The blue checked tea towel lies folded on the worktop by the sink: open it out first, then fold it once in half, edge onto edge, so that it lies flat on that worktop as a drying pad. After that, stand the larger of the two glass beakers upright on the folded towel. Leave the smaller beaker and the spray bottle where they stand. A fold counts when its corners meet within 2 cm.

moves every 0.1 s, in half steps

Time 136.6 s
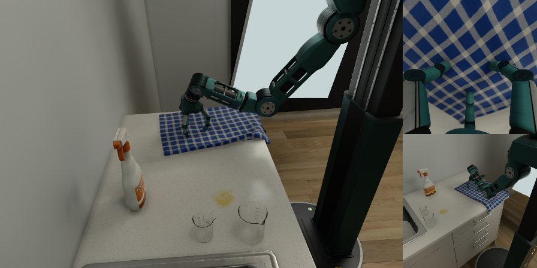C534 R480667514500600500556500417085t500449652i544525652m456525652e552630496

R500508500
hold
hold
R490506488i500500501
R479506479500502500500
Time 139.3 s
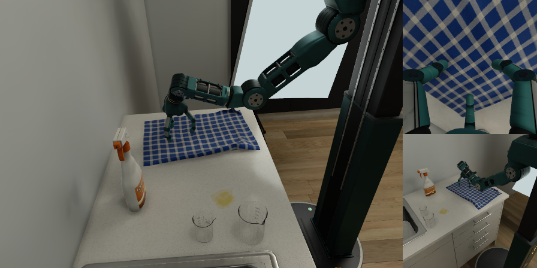C534 R466659500500600500553500415097t500444652i549528653m450529653e539618490

R577484558502508499500
R586494568501508497500
R586496568503508497500
R586496568503508497500
R585496566503508497500
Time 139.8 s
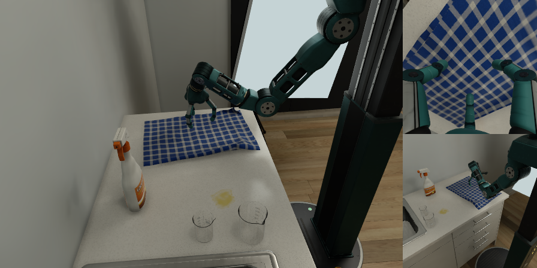C534 R488657518501600502546502411096t500444652i549528653m451528653e554631497

R585496566503508497500
R585496566503508497500
R584496568503508497500
R583496566503508495500
R578502562
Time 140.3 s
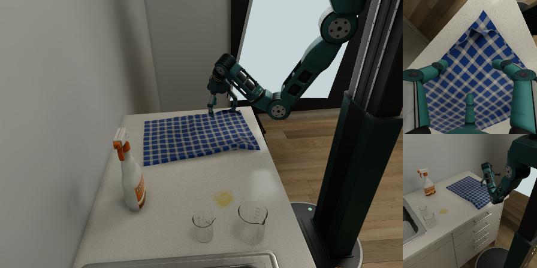C534 R512655536503600504539503408096t500444652i549528653m451528653e567638503

R569510554501504497500
R555520542
R541528531502502499500
R534532527
R531530526
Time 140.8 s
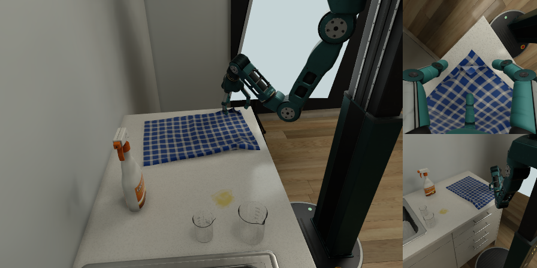C534 R526661547504600505537503407096t500444652i549528653m451528653e579642505

R527522525
R522512525
R519506521
R517504520
R517502520
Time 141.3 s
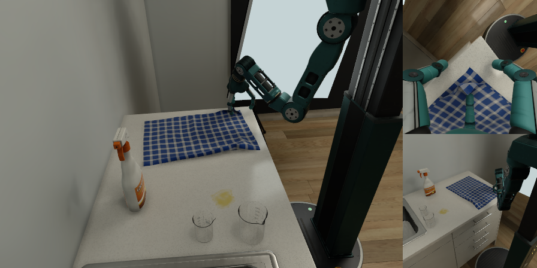C534 R532665554504600505538503407096t500444652i549528653m451528653e584644505

R517502522
R517502522
R517502520
R517502520
R517502522
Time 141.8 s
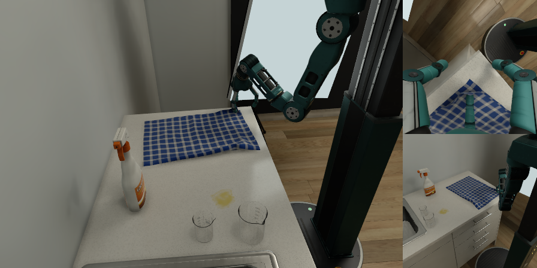C534 R537665560504600505538503407096t500444652i549528653m451528653e585644507

R517502522
R515500521
R515500521
R517498522
R517496522
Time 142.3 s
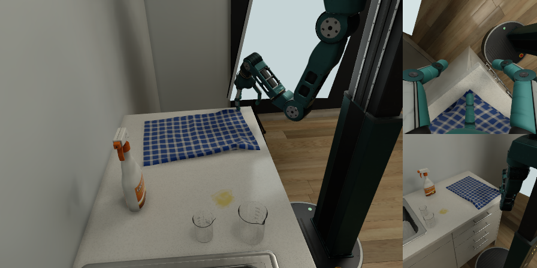C534 R541665565504600505537503407096t500444652i549528653m451528653e587644508

R518490524
R520482525
R520478525
R514484517
R504494505
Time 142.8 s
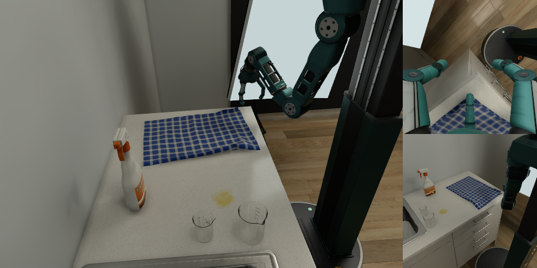C534 R546661571504600505537504407096t500444652i549528653m451528653e586643512

hold
hold
R474490498
R448480493
R425486479
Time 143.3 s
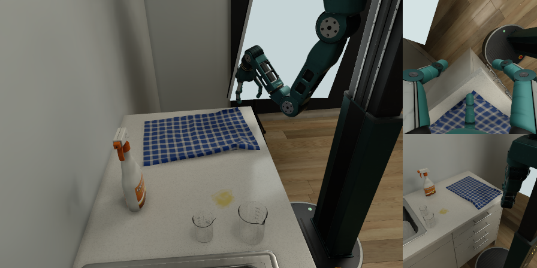C534 R541659571504600506537504407096t500444652i549528653m451528653e582642514

R413500464
R422514457
R441524460
R471528473
R497528490
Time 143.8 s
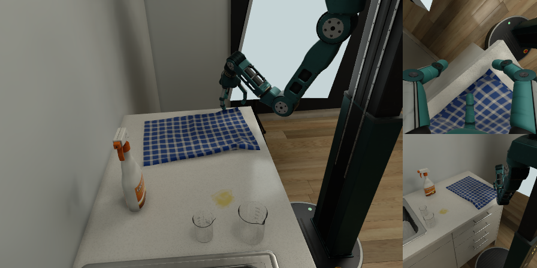C534 R523663562505600506537503407096t500444652i549528653m451528653e575640512

R515520502
R525510505
R529502506
R533500504
R535500506
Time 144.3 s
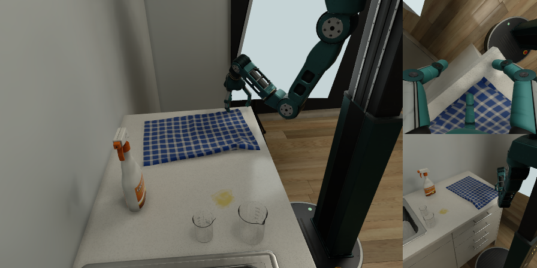C534 R530666562504600505537504407096t500444652i549528653m451528653e580642510

R534500508
R533500506
R531500507
R526502504
R518502505
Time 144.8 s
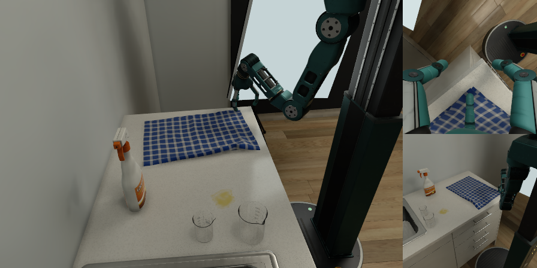C534 R538666564504600505537503407096t500444652i549528653m451528653e585643508

R511504503
R504508501
hold
hold
hold
R502502499
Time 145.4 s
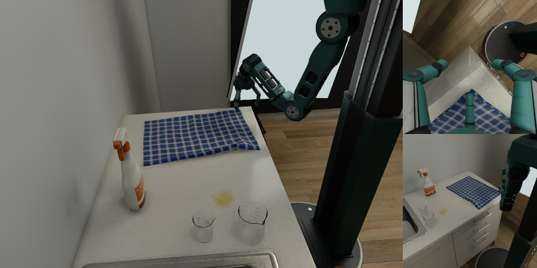C534 R539666565503600505537504407096t500444652i549528653m451528652e586644508

R502492499
R503480497
R507462487
R513454475
R520460456
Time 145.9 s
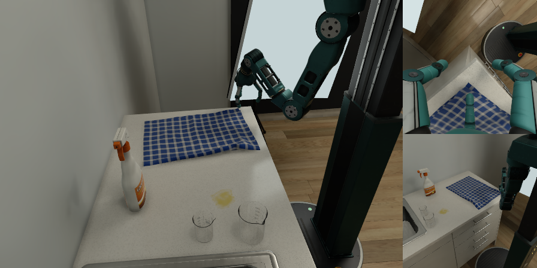C534 R541659562504600506537504407096t500444652i549528653m451528652e585643509

R525470444
R515484462
hold
R500500500
hold
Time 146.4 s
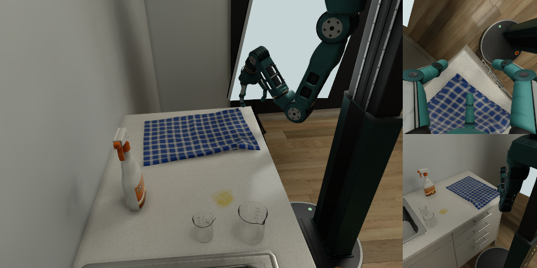C534 R545655554504600506537504407096t500444652i549528653m451528652e587644506

R494500495500498500500
R469496468498486501500
R439490439496474501500
R425488427496468501500
R422490426494468502500
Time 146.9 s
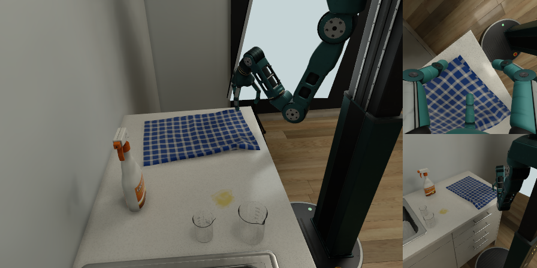C534 R534654543503600504552502415096t500444652i549528653m451528652e582643504

R425490427494468502500
R429488426495468504500
R434488422495470504500
R440488416494470502500
R451488409496470501500
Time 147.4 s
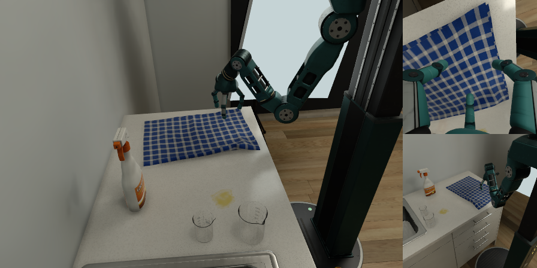C534 R515651522501600501575500434096t500444652i549528653m451528652e572641500

R462488405499472503500
R471488400499474503500
R475486399498476501500
R477486398498476501500
R477488398498476501500
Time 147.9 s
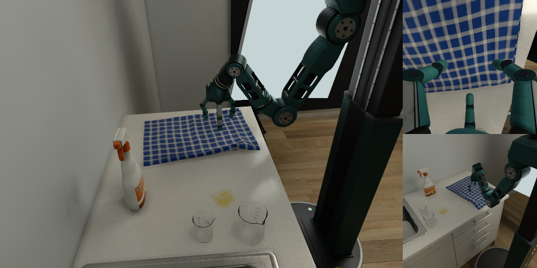C534 R507647495500600500589500454096t500444652i549528653m451528652e566638490

R479488398498474501500
R483486398500474500500
R491484398500474500500
R502484397498474501500
R512484398499472503500
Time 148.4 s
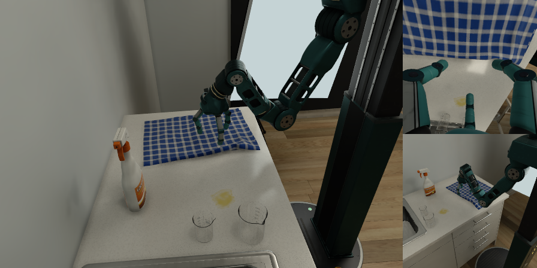C534 R503643466500600501597500477096t500444652i549528653m451528652e562635478

R521482399499470503500
R525482400499470503500
R524482401499472503500
R524482401498476501500
R524482401499478498500
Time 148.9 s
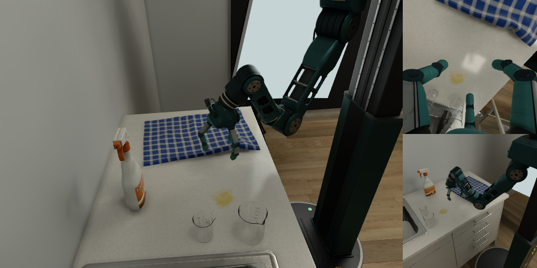C534 R509638439498600500600502504096t500444652i549528653m451528652e563631465

R525484400499482496500
R525486398499486496500
R525488400499488498500
R525490400499486498500
R527496399498484501500
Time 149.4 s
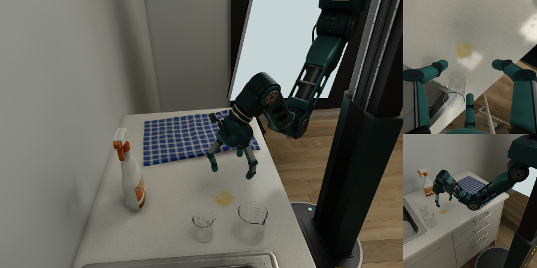C534 R517635411500600501598499519096t500444652i549528653m451528652e564623449

R527500399498486501500
R527502404498486501500
R526502408498488501500
R523504420498490501500
R518502436498492501500
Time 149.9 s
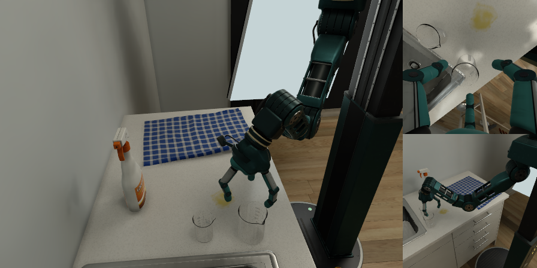C534 R524636385500600501595500530096t500444652i549528653m451528652e569615437

R510500465
hold
hold
R499500503
R498504501500498500500
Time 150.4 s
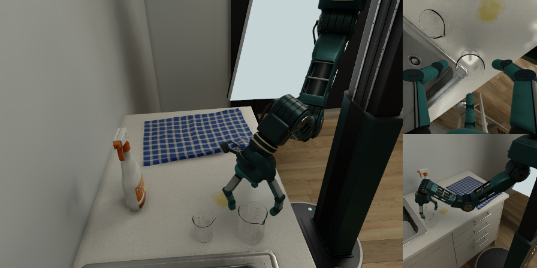C534 R525636381500600500595500532096t500444652i549528653m451528652e569613435

R500524500
R503546501
R503556501
R501556502
R501552502
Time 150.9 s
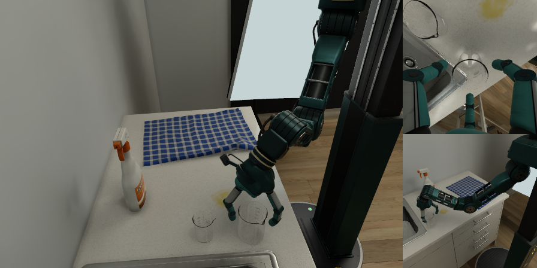C534 R525647381500600500594500533096t500444652i549528653m451528652e571618438

R500548500
R500542500
R500534500
R500518500
R501506502
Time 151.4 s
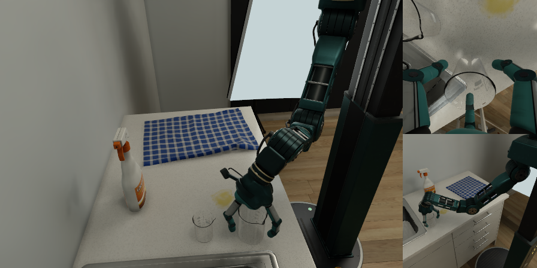C534 R525657381500600500594500533096t500444652i549528653m451528652e573621441

hold
hold
Rt500503500i498499500m502499500
Rt500505500i496498500m504498500
Rt500505500
Rt500505500i496498500m504498500
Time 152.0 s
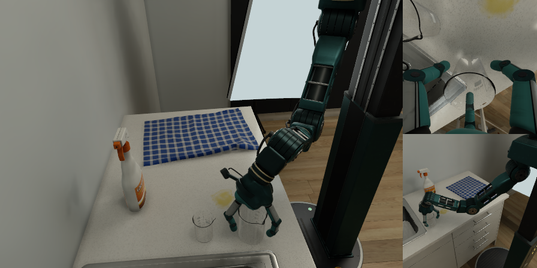C534 R525657381500600500594500533089t500448652i546527653m454527652e573621441

Rt500505500i496498500m504498500
Rt500505500i496498500m504498500
Rt500505500i496498500m504498500
Rt500505500i496497500m504497500
Rt500505500i496497500m504497500
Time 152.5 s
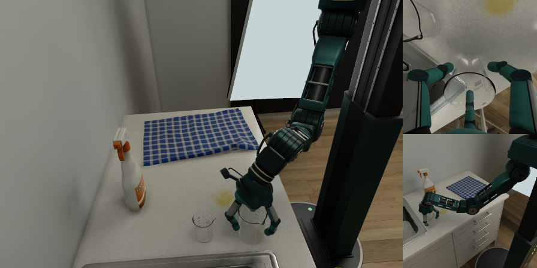C534 R525657381500600500594500533075t500456652i541523653m460523653e573621441

Rt500505500i496497500m504497500
Rt500505500i495497500m504497500
Rt500505500i495497500m504497500
Rt500501500i495497500m501500500
R500500500t500504499i496497499m505497499
Rt500512497i486492496m515491496
Rt500520494i476486491m525485491
Rt500522493i473485489m528484489
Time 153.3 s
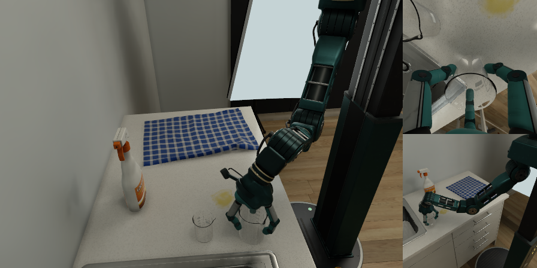C534 R525657381500600500594500533063t500462652i535520652m464521652e573621441

hold
hold
R499476503
R499454511500502500500
R496442533500506500500
R491442557500510500500
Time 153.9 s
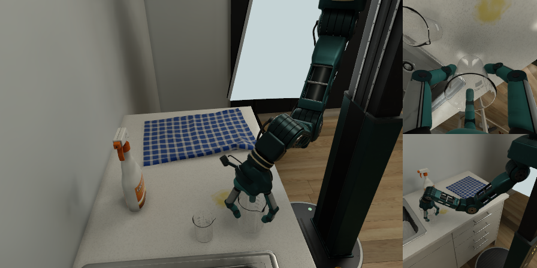C534 R525647386500600500595500530062t500462652i534520652m464521652e572621441

R484450576500514500500
R479462586502516499500
R470478591501520497500
R463492591501522497500
R459500590502524499500
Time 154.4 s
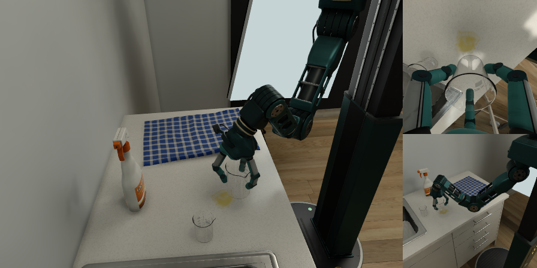C534 R518641407500600499599500515062t500462652i534520652m464521652e567625449

R459500590502524499500
R459498592500522500500
R459500592500522500500
R459500590503522501500
R459500590503522501500
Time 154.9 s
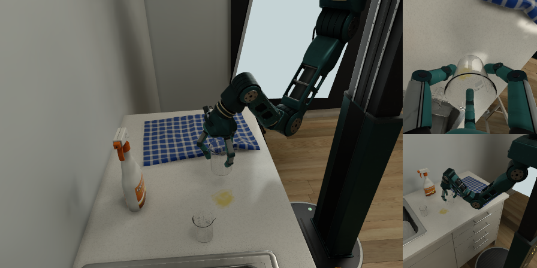C534 R506641434500600500600500491062t500462652i534520652m464521652e562628461

R461500590500524500500
R461500590500524500500
R463500591500522500500
R466500594502524499500
R473500594502524499500
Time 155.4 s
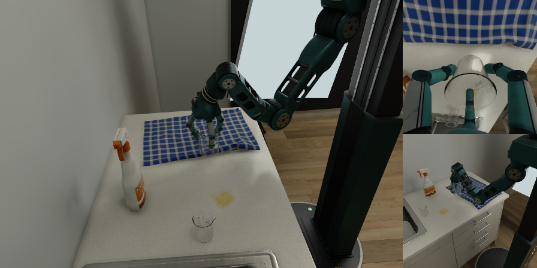C534 R496641459501600500595499469062t500462652i534520652m464521652e556629472

R475502596501524502500
R476502598501524502500
R476502598502524499500
R475502596502524499500
R475504596500524500500
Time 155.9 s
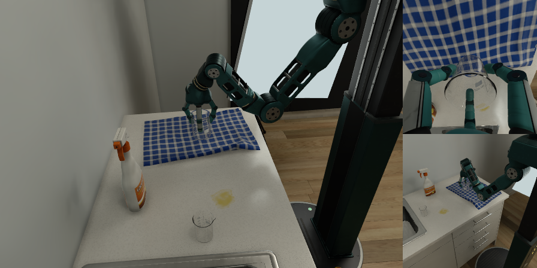C534 R489642486500600499586499448062t500462652i534520652m464521652e552629484

R477502595501524502500
R478504591503524501500
R481522575502518499500
R487538559500512500500
R494544535
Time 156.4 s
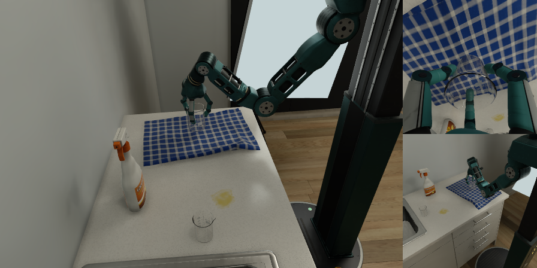C534 R484648506500600499576499435062t500462652i534520652m464521652e550628494

R498542515
R499524504
hold
R500500500
hold
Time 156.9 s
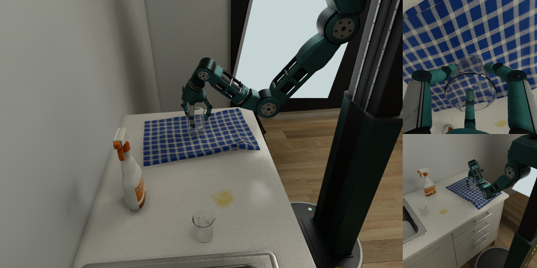C534 R484653508500600500576500435062t500462652i534520652m464521652e553630495

hold
R502502499
R502506499
R500508500
R500508500
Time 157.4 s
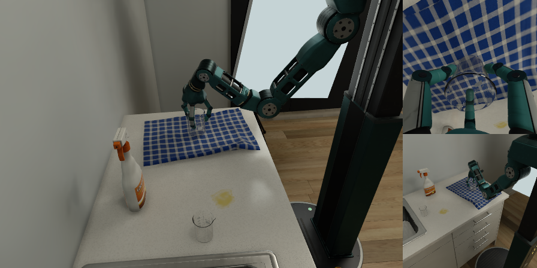C534 R484654508500600500576500435062t500462652i534520652m464521652e553631495

R500508500
R500508500
R500508500
R500508500
R500508500
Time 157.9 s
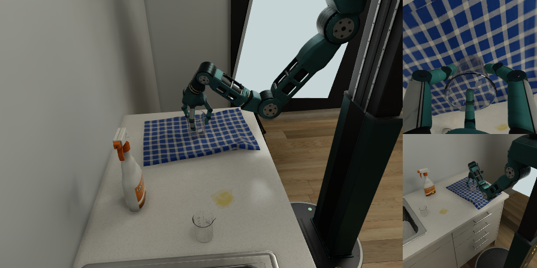C534 R484656508500600500576500435062t500462652i534520652m464521652e554631495

R500508500
R500510500
R502512499
R500498500
Ri474486490m526484490
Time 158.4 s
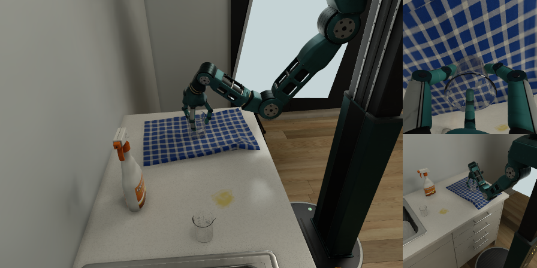C534 R484657508500600500576500435062t500462652i534520652m464521652e555632495

hold
Ri474486490m526484490
R502500499i474486490m526484490
Ri474486490m526484490
Rt500513496i483491495m516490495
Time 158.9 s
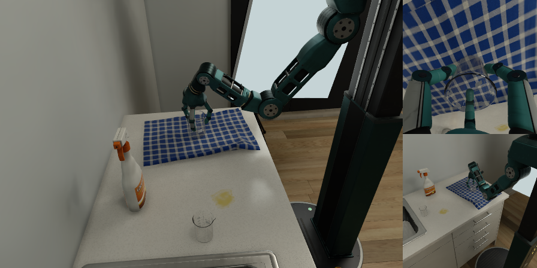C534 R484657508500600500576500435062t500462652i534520652m464521652e554632495

Rt500502500i497498500m503498500
Rt500499500i501500500m499500500
Rt500499500i501501500m499501500
R500502500t500498500i501501500m499501500
Rt500498500i502501500m498501500
Rt500491500i506504500m494504500
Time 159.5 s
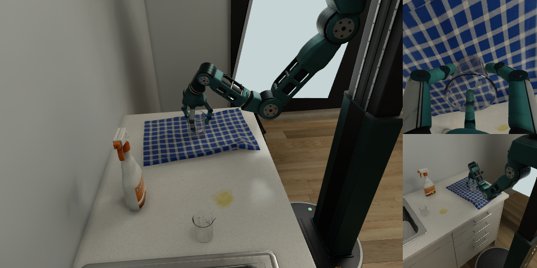C534 R484657508500600500576500435068t500459652i537521652m462522652e554632495

Rt500486500i511506500m489506500
Rt500483500i514508500m486508500
Rt500482500i515509500m485509500
Rt500483500i516509500m485509500
Rt500488500i511506500m490506500
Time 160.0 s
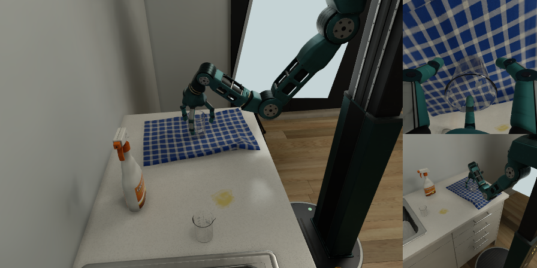C534 R484657508500600500576500435118t500433653i558533653m441534653e555632495

Rm495503500
hold
hold
hold
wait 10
R500486500
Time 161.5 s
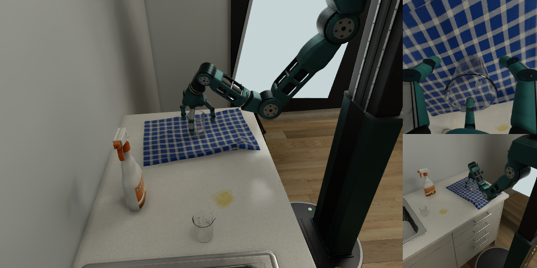C534 R484657508500600500576500435125t500429653i561535653m439535653e555632495

R500450500
R500418500
R501408497
R505414494502494499500
R510430486503484503500
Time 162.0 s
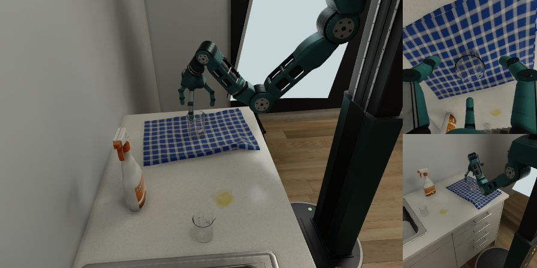C534 R484635507499600501578501437125t500429653i561535653m439535653e546625495

R515444481504476507500
R516456478507474510500
R518458476511478515500
R522454470513492521500
R523448468514506525500
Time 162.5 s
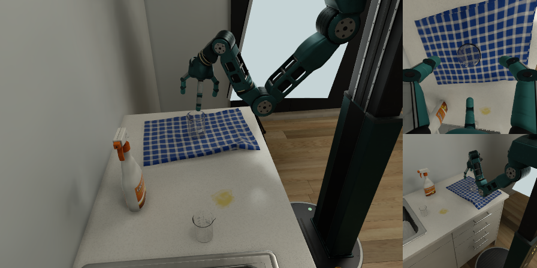C534 R489622500483598509585519451125t500429653i561535653m439535653e547626490

R525444465512516526500
R520454471508516520500
R510474484
R501494497503502501500
hold
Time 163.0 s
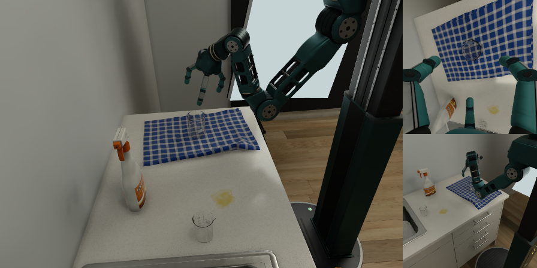C534 R492614495473595517578532446125t500429653i561535653m439535653e548626482

hold
hold
R503520470496490495500
R506542439495480491500
R509552428494478487500
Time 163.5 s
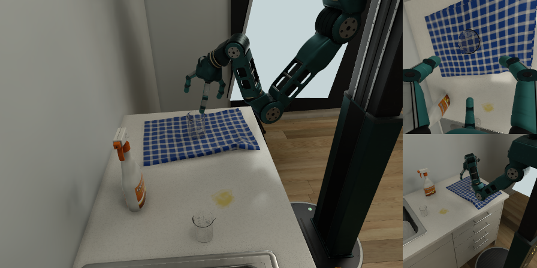C534 R493620487476596512584527452125t500429653i561535653m439535653e551627480

R510550430491478486500
R508550431489482485500
R506552433489484485500
R506560439491488484500
R505566450493492485500
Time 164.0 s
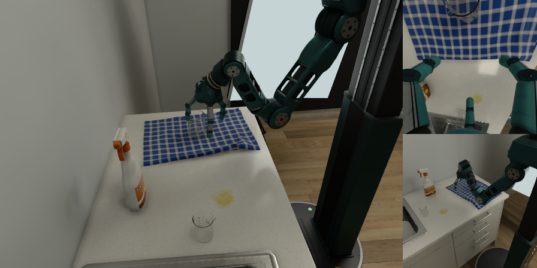C534 R496636469489599501593510464125t500429653i561535653m439535653e556631477

R504574467496494489500
R505582482499498490500
R503584491499500490500
R503582491500500492500
R502572493
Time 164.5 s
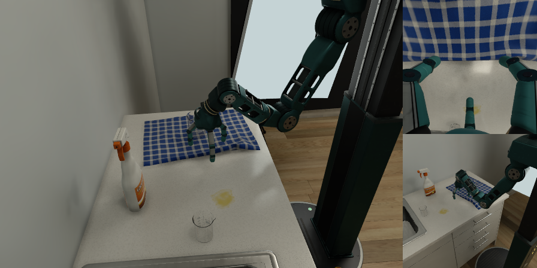C534 R497658464499600501594501465125t500429653i561535653m439535653e564636478

R501560496499500498500
R500548500
R501536502
R500520500
R500502500
